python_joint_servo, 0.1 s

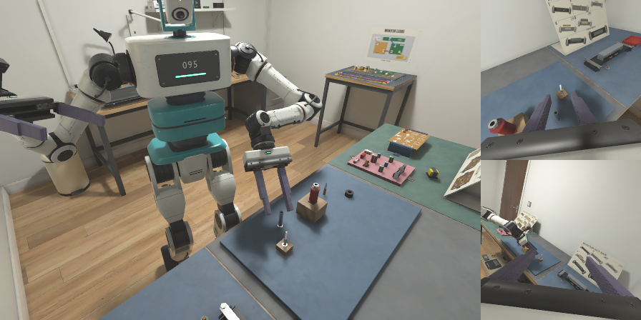R joints -9 39 56 127 -66 80 -45, 380 -324 354, 68 72 -15, 73 -64 22, 128. L joints 52 36 -71 116 -165 73 65, 561 82 102, 76 -18 -63, -22 -98 1, 50. Torso joints 364. Base. Camera 950 -226 560, -76 38 -53, 45 89 -1
right.servo_j([-0.163, 0.686, 0.978, 2.208, -1.149, 1.389, -0.785])
right.gripper.move(0.128)
left.servo_j([0.909, 0.627, -1.248, 2.026, -2.874, 1.266, 1.127])
left.gripper.move(0.050)
torso.move(0.364)
base.move(0.000, 0.000, 0.000)

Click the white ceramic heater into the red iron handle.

right.servo_j([-0.162, 0.688, 0.978, 2.208, -1.148, 1.389, -0.784])
left.servo_j([0.978, 0.628, -1.328, 2.011, -2.854, 1.270, 1.190])
